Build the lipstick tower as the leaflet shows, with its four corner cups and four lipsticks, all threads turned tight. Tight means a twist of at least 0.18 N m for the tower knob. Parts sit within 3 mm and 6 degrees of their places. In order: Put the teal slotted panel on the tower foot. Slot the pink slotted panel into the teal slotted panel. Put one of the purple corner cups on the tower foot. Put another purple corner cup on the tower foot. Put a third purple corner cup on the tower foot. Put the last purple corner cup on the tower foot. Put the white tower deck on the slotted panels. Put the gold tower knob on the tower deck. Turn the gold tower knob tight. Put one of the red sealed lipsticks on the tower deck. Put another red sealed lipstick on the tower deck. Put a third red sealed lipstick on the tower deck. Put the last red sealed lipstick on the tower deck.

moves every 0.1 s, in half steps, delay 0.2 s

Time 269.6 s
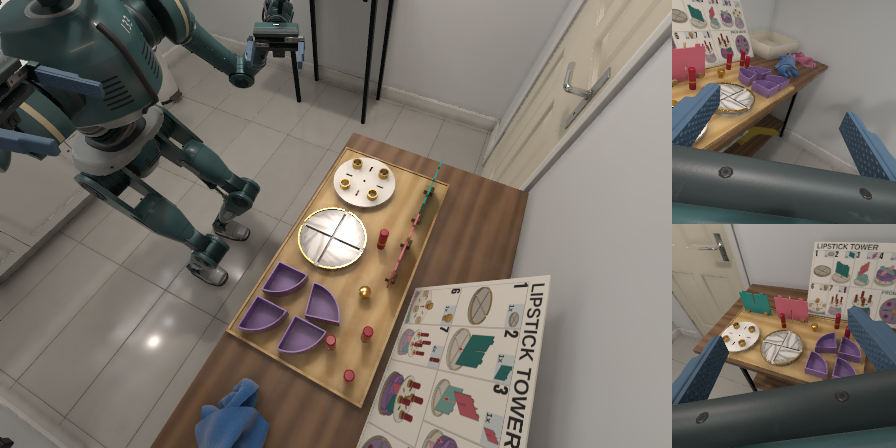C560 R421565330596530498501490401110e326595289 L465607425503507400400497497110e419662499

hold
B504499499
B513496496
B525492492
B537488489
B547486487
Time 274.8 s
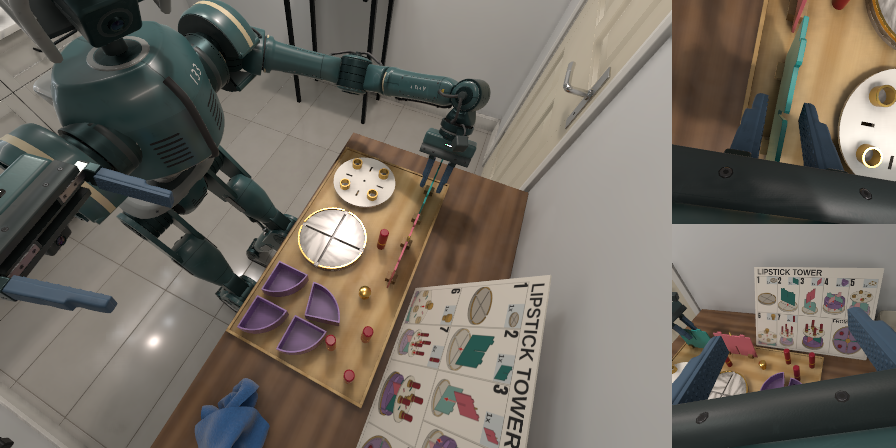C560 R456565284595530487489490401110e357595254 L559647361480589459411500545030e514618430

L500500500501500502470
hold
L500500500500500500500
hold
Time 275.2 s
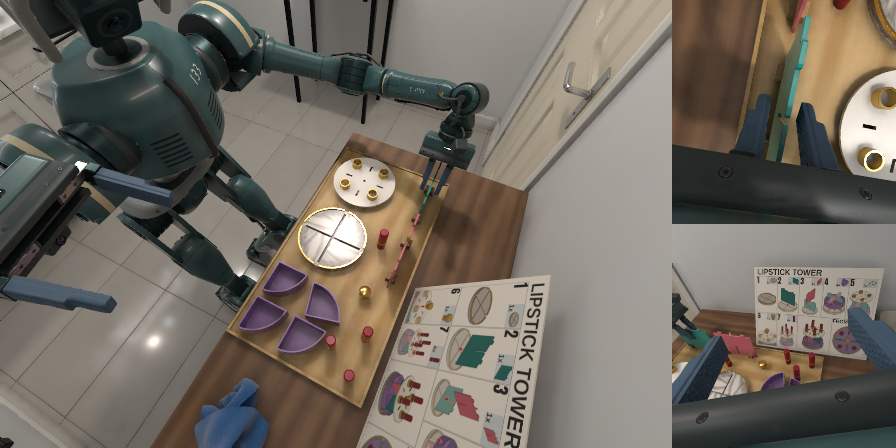C560 R456565283595530487489490401110e357595254 L559648361479589460411500545016e514618430

hold
hold
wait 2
L500480500
L494460500
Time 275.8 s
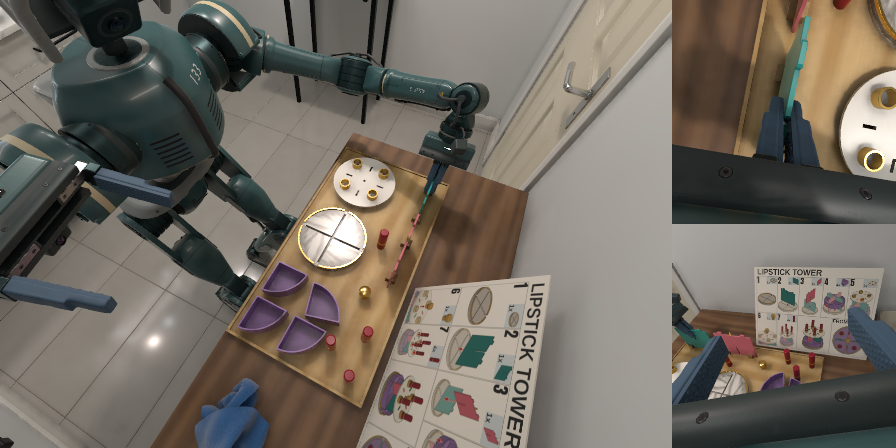C560 R456565284595530487489490401110e357595254 L559648361479589459411500545004e514619430

L470446499
L440446502
L415460503
L398476502e489516555
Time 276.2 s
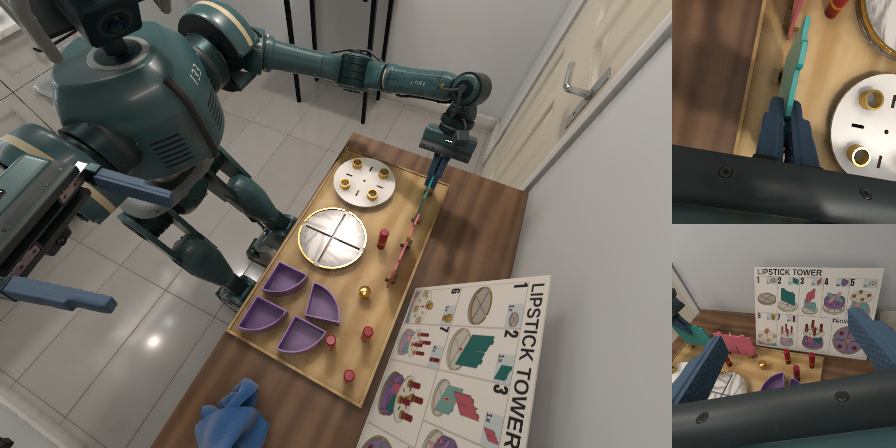C560 R456565283595530487489490401110e357595254 L555639361480589460411501545004e514617434

L390488493e488514547
L388490484
L393492469
L401492454
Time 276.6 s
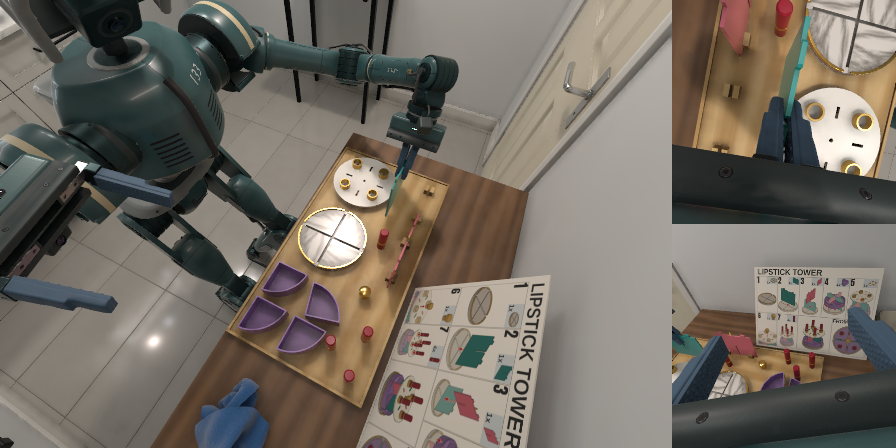C560 R456565284595530487489490401110e357595254 L536634361481589460411501545004e512620442

L408492437
L418494428
L430500429
L439512436
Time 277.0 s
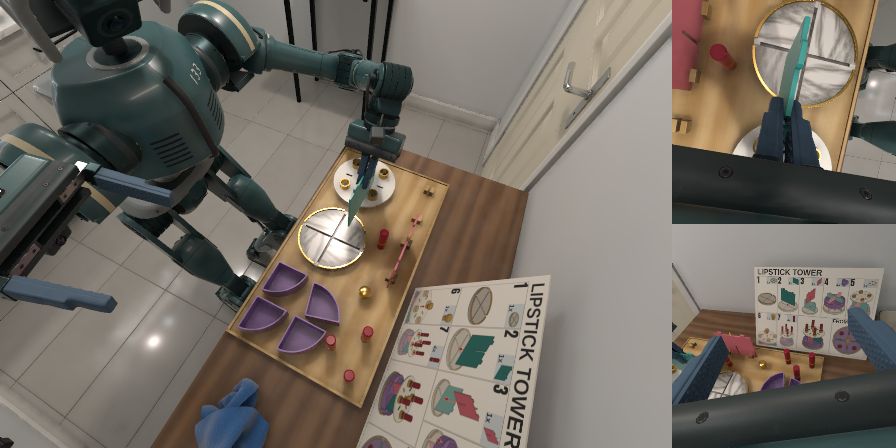C560 R456565284595530487489490401110e357595254 L514633352481589460411501545004e512622439

L455528452
L470538465
L484538482
L495532494
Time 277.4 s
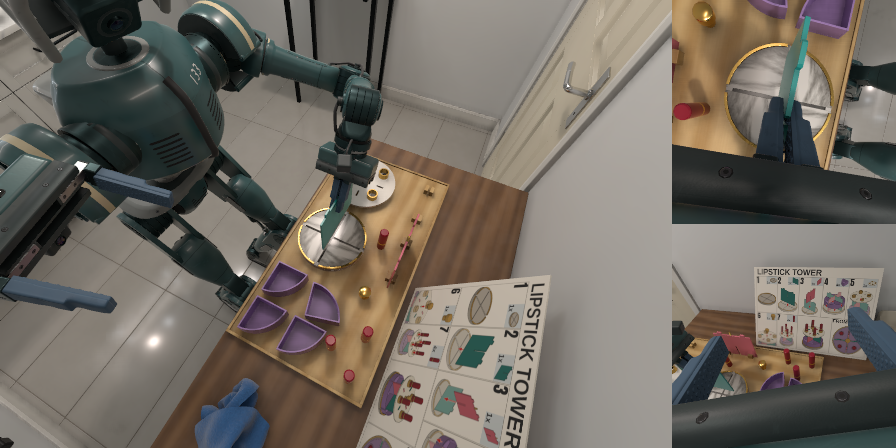C560 R456565283595530487489490401110e357595254 L501636339481589459411501545004e512624427

L499518498
hold
hold
hold
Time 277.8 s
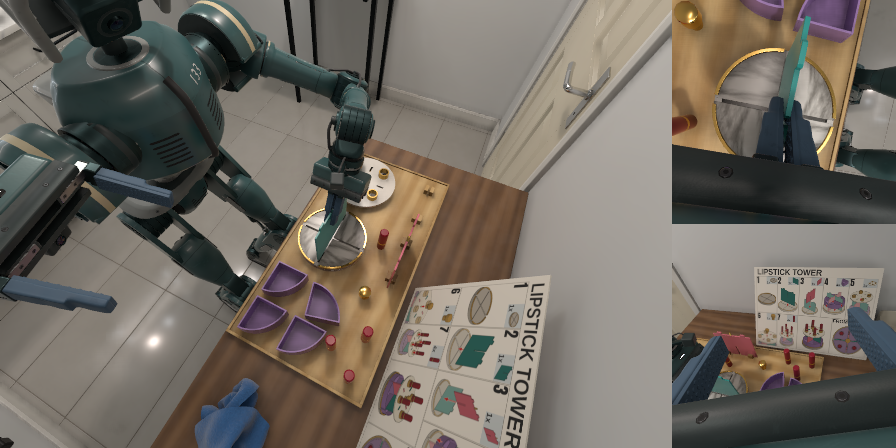C560 R456565284595530487489490401110e357595254 L499642336480589459411501545004e511628426

L501502502
L501506502
L500508500
L500508500
L500510500
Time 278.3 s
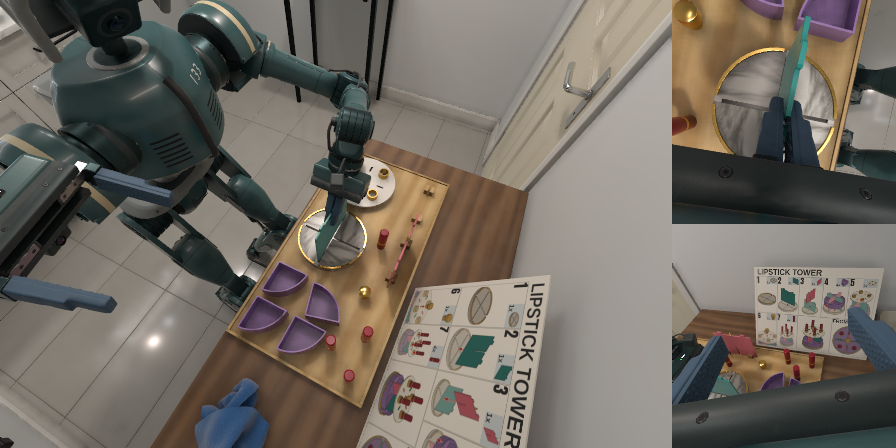C560 R456565284595530487489490401110e357595254 L499643336480589459411501545004e511628427

L500510500
L500508500
L500508500
L500506500
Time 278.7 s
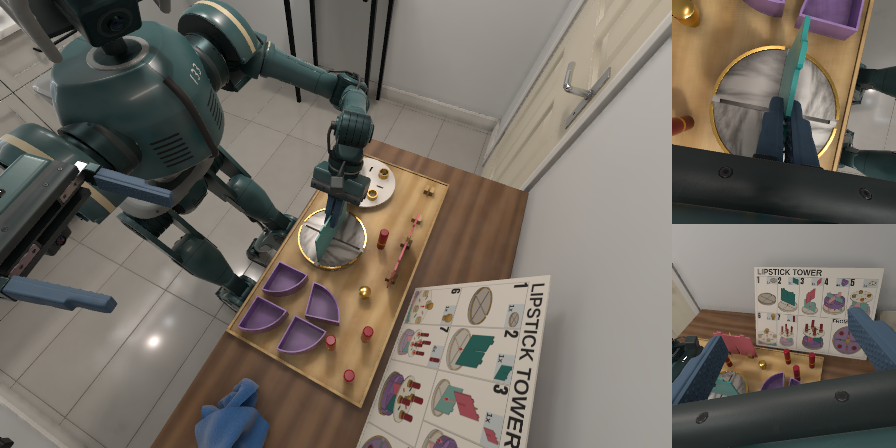C560 R456565284595530487489490401110e357595254 L499645336480589459411501545004e510629427

hold
hold
L500502500500500500518
hold
hold
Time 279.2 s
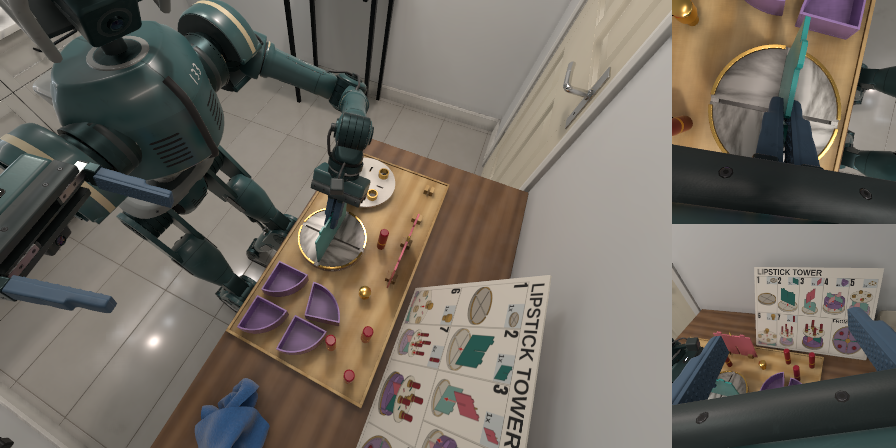C560 R456565284595530487489490401110e358595254 L499646336480589459411501545004e510629427

hold
hold
hold
L503490503
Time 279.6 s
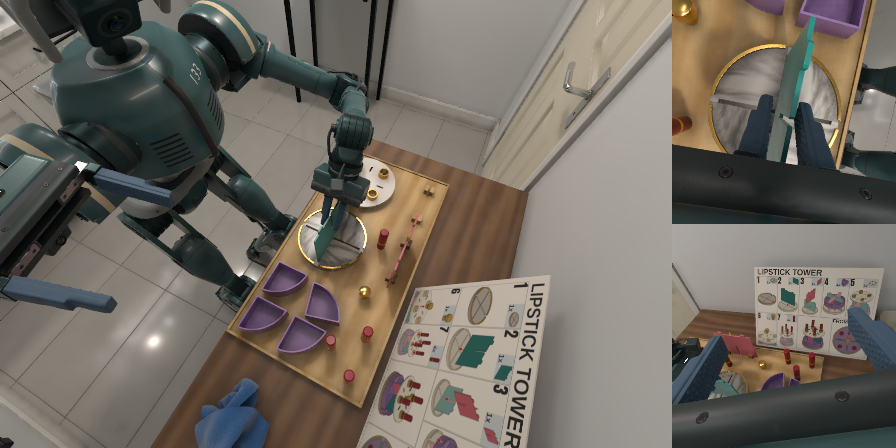C560 R456565284595530487489490401110e358595254 L499646336480589459411501545022e510630427

L506476510
L509460519
L511448525
L511448522
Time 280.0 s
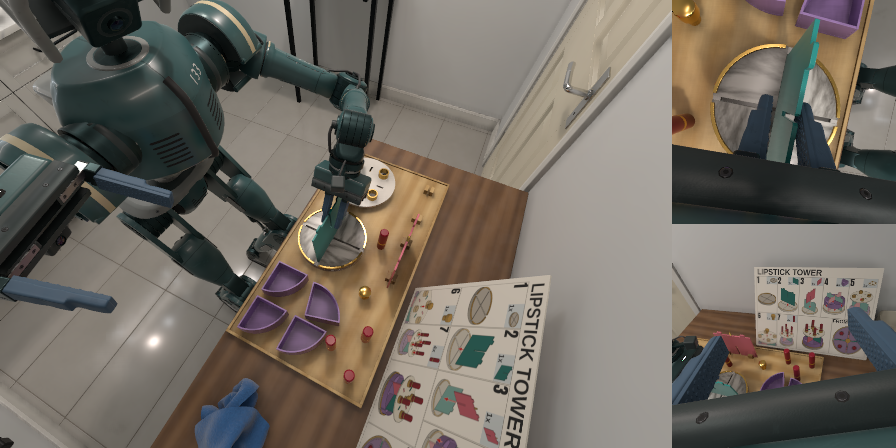C560 R456565283595530487489490401110e357595254 L500644337480589459411501545022e510628428

L509462516
L505478509
hold
L500498500
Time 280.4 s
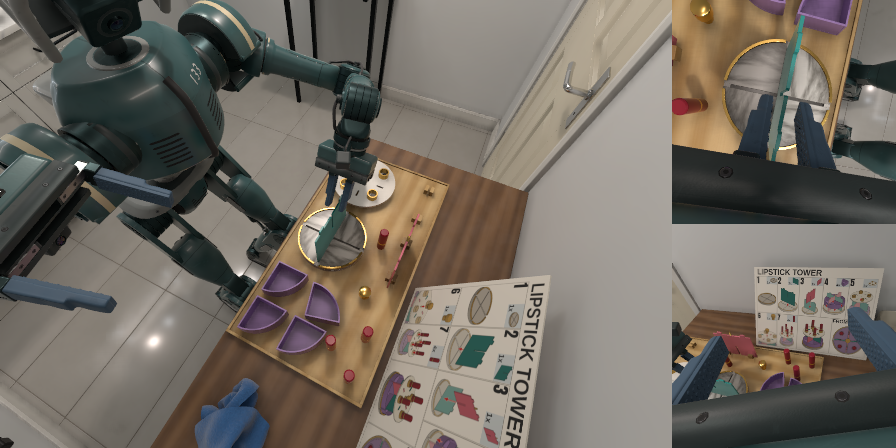C560 R456565284595530487489490401110e358595254 L502633342481589459411501545022e512623430

hold
hold
L510488499500500500508
L523478499
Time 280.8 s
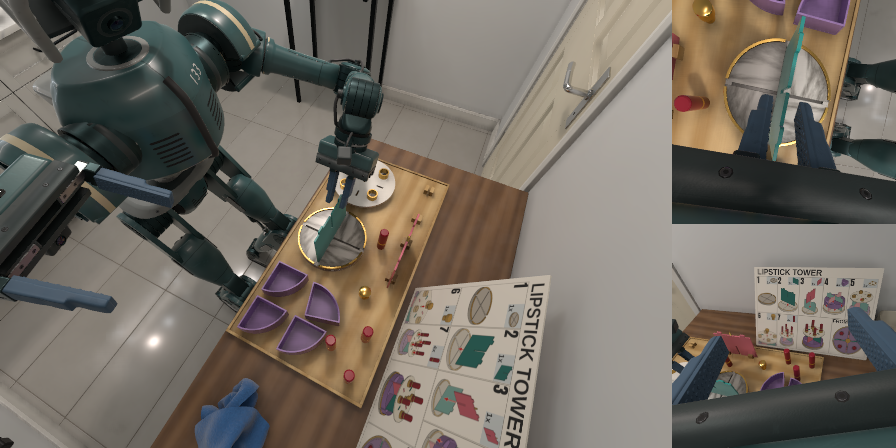C560 R456565284595530487489490401110e358595254 L502633342480589459411501545022e513623430

L547476496
L571482493
L588488492
L596494491
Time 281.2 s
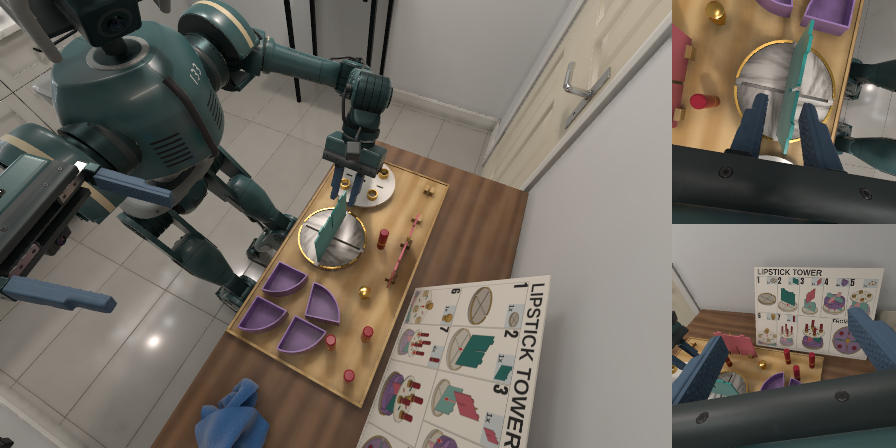C560 R456565284595529487489490401110e357595254 L507629342480589459411501545030e513620429

L594502489498500501500
L592506486
L580510485
L568516486
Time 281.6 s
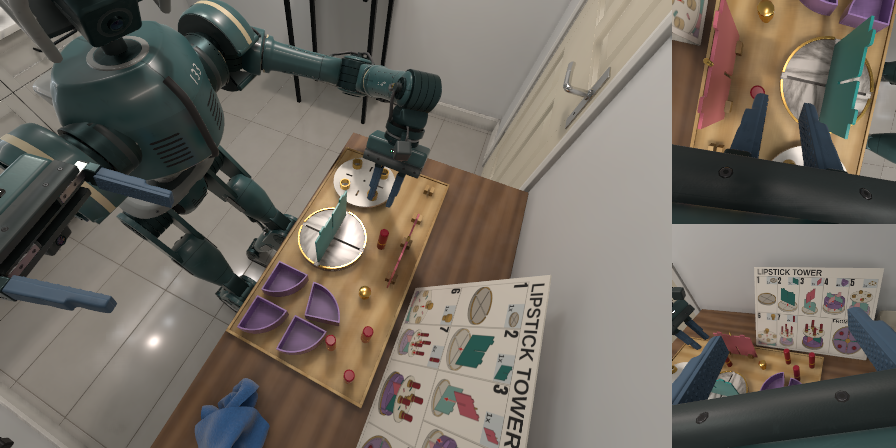C560 R456565284595530487489490401110e357595254 L527627339479589459411500545030e515615424

L552524484
L538530483
L521528484
L508524488
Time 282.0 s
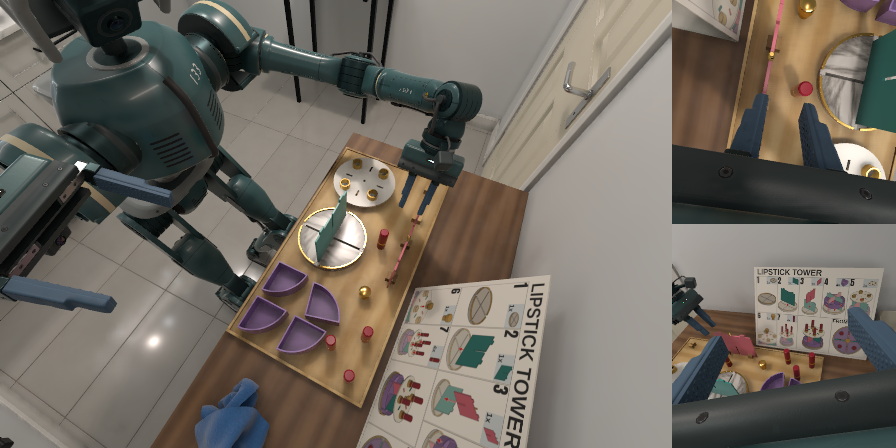C560 R456565284595530487489490401110e357595254 L543631335478589459411499546030e515610415

L502514493499498498500
hold
hold
hold
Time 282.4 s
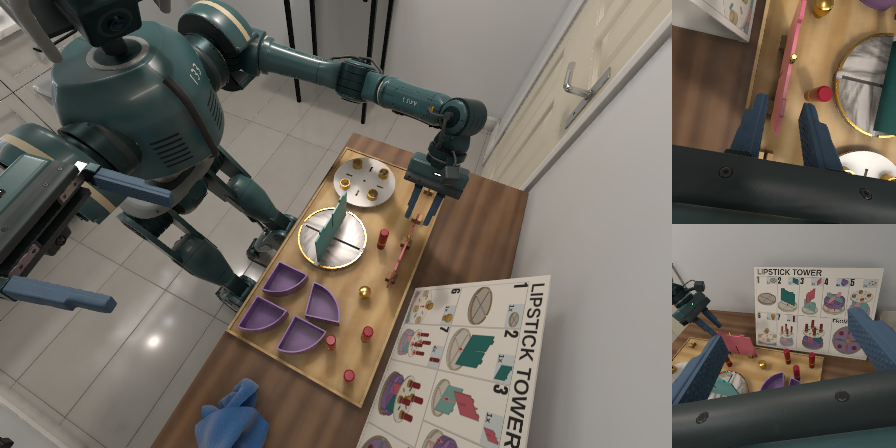C560 R456565283595530487489490401110e357595254 L545635333479589459411500545030e514611414

hold
L496516493
L492532485
L490544479
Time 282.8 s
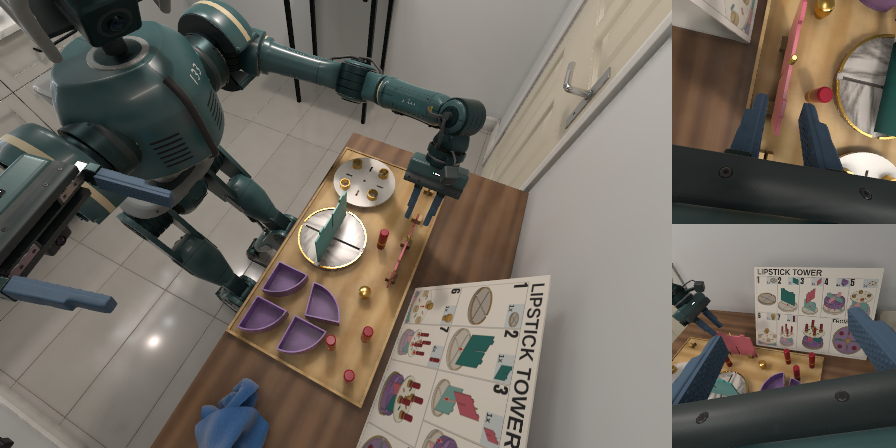C560 R456565284595530487489490401110e357595254 L545636333479589458411500545030e514611414

L489544478
L491538481
L494530487
L496516493e495514494
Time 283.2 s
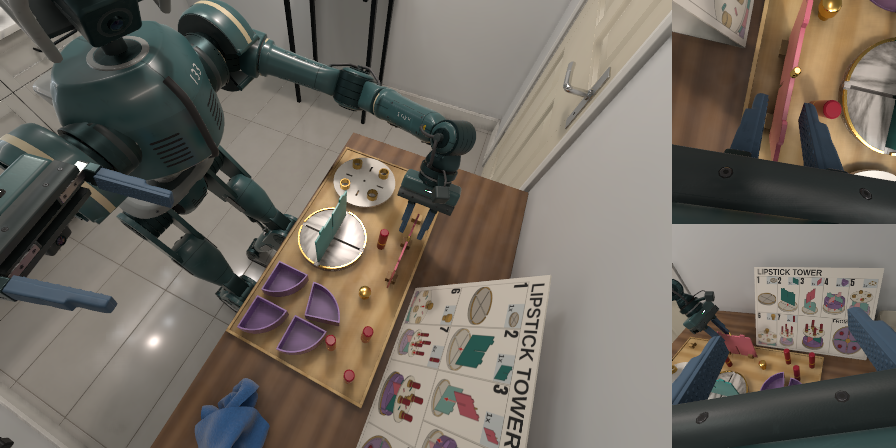C560 R456565283595530487489490401110e357595254 L542644329479589459411500545030e513615412

hold
hold
L500500500500502500470
hold
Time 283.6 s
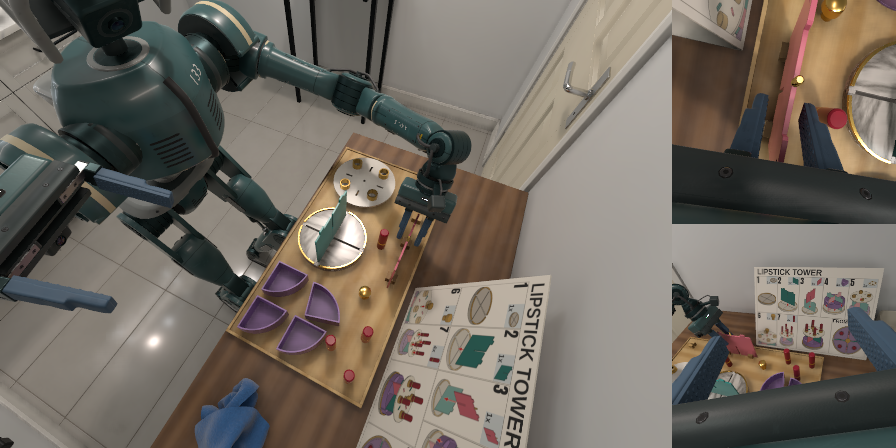C560 R456565283595530487489490401110e357594254 L542647327479588458411500545030e512618411

L500500500500500500500
hold
hold
hold
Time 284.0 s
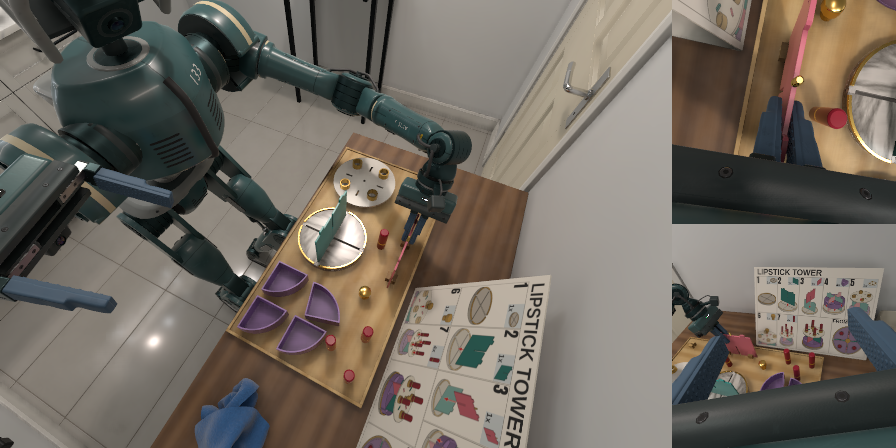C560 R456565283595530487489490401110e357594254 L542647327479588458411500546004e512618411

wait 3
L500484500
L500464500
L496436498500496500500
L489418494500492500500
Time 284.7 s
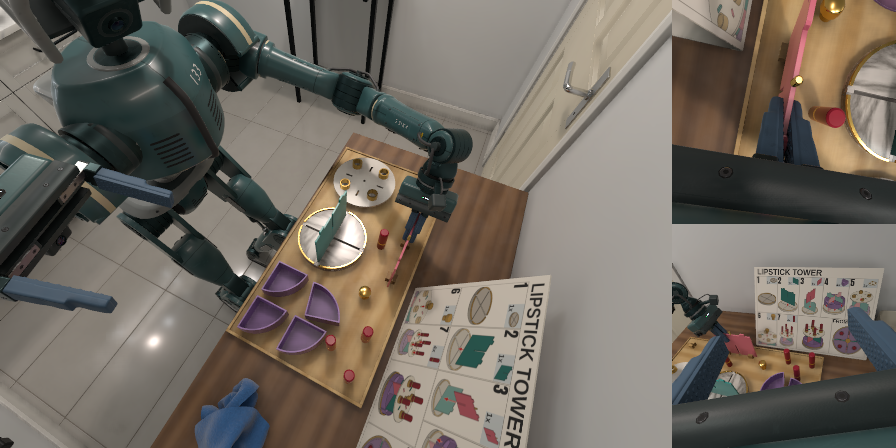C560 R456565283595530487489490401110e357594254 L542645327479589459411500545004e512617411

L474414488500478500500
L456420483500462500500
L442436479500452500500
L434452476498446501500e500502500
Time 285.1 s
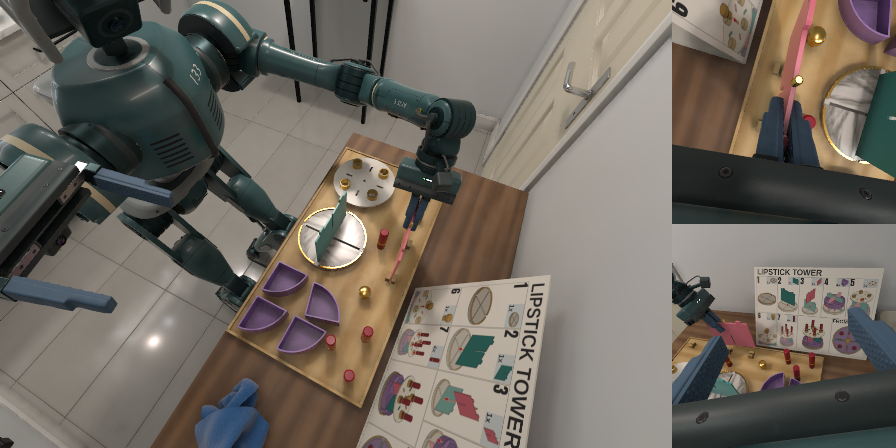C560 R456565283595530487489490401110e357594254 L538629326485589457406500534004e514611411

L433466479498442501500
L436472487501442502500
L436472500501440502500
L437472510498440501500
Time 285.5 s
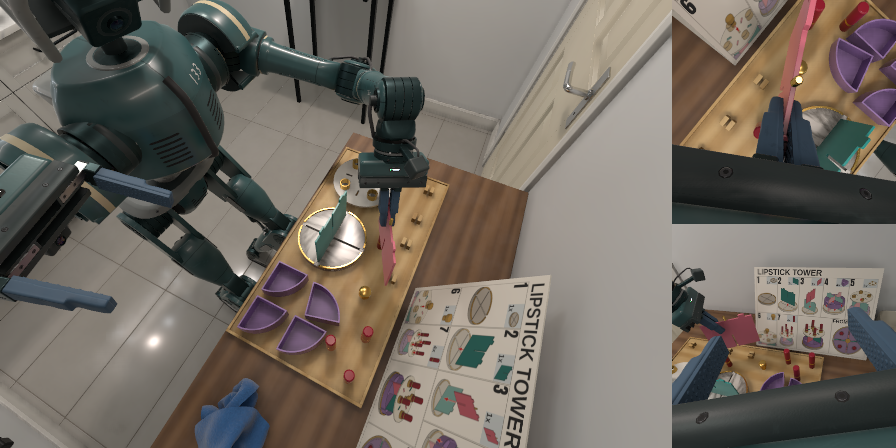C560 R456565283595530487489490401110e358595254 L524619322504588453400501493004e514610412

L439470521498440501500e503464495
L443470532501442502500e508432506
L446472545501442502500e506416513
L448476550501442502500e502414514
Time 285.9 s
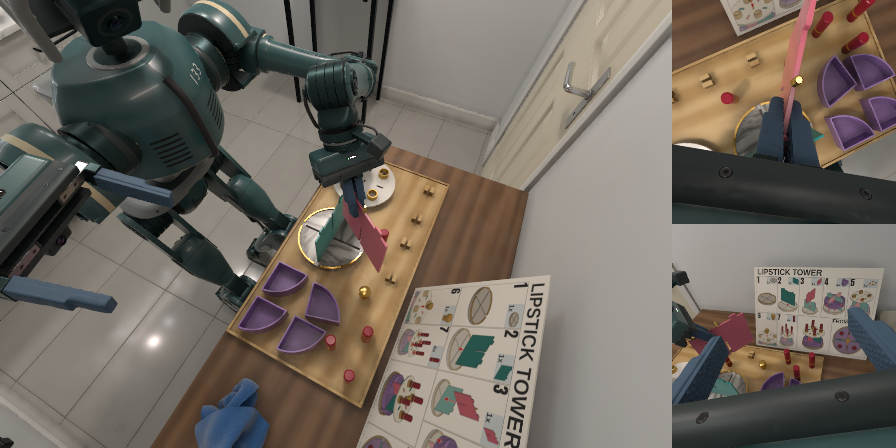C560 R456565283595530487489490401110e357595254 L509612326527588460416501446004e515601411

L451484551498446501500e496420511
L457498545500452503500e492432507
L467516535501462502500e493452504
L476530527501472502500e494470502
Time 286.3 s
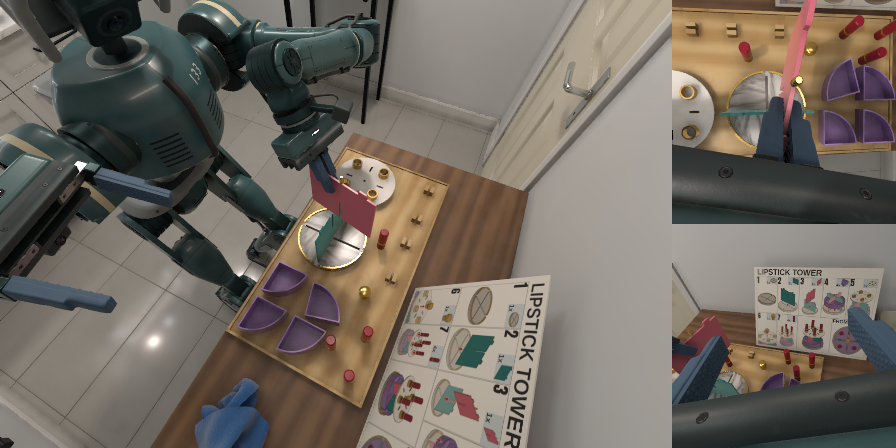C560 R456565284595529487489490401110e358595254 L499609337540588473444500417004e514585413

L486534515500484500500e498486504
L494528505e500492506
L498516501
L500504500
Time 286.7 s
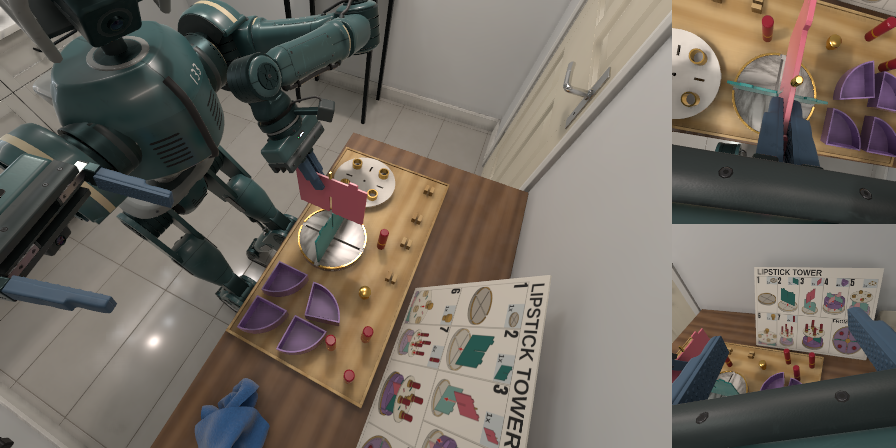C560 R456565284595530487489490401110e357595254 L495615340544587479455500410004e514581414

hold
hold
L500502500
L502506499e500494503
L502510499e498490504
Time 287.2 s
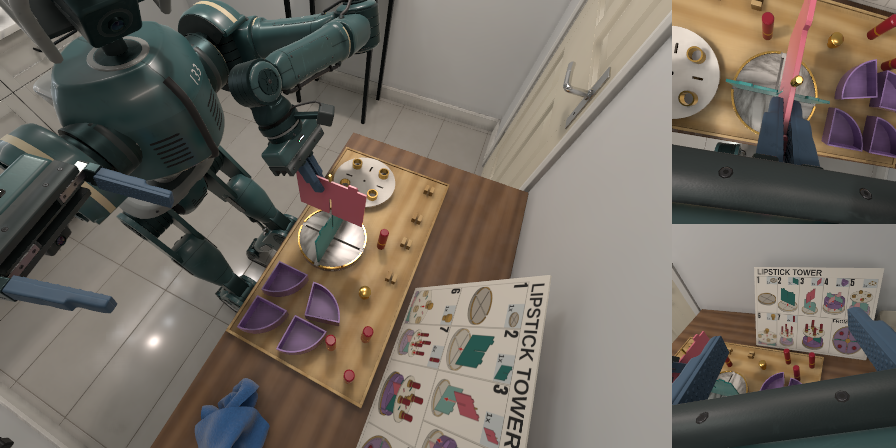C560 R456565283595530487489490401110e357594254 L495616340543588479455500411004e514580414

L503510500e498492504
L500510500e500496503
L500510500e500494503
L500510500e498496501
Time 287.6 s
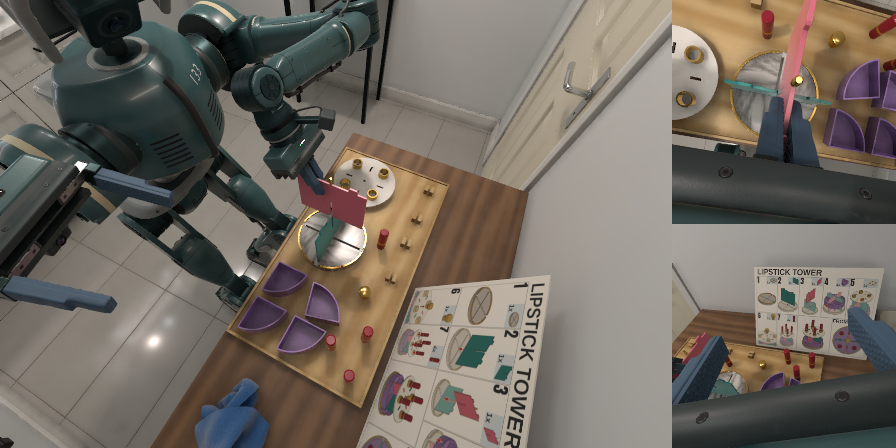C560 R456565283595530487489490401110e357595254 L496619340543588479455500411004e513579415

L500510500
L500512500
L500512500
L500510500
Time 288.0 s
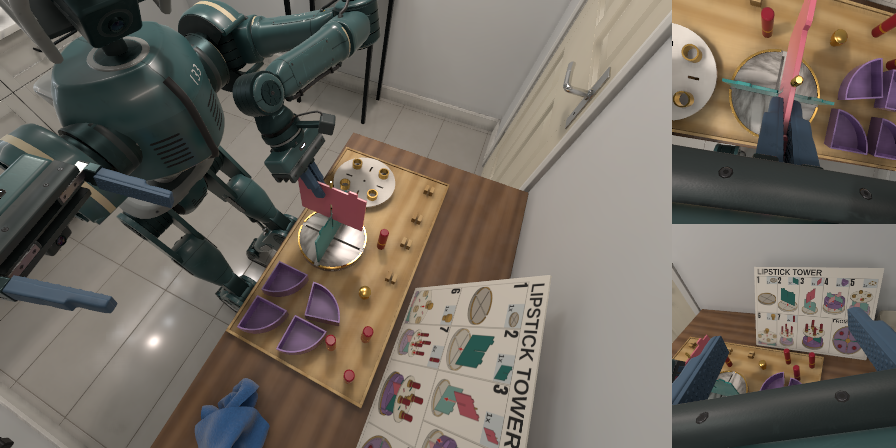C560 R456565283595530487489490401110e357595254 L496621340543588479455500411004e513579415

L500510500
L500512500
L500512500
L500512500
